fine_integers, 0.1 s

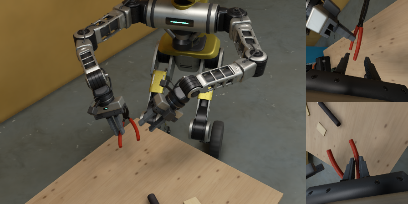R 611 -110 156, 15 38 -91, 12 -92 -37, 12. L 605 -8 200, 28 -66 -70, -39 59 -71, 42. Camera 1696 319 1174, -76 -21 -61, -25 97 -2
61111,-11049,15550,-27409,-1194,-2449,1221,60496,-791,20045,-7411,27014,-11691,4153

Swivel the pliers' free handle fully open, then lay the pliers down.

61103,-11046,15591,-27391,-1209,-2439,12,60958,-1350,19344,-7252,27178,-11788,4153
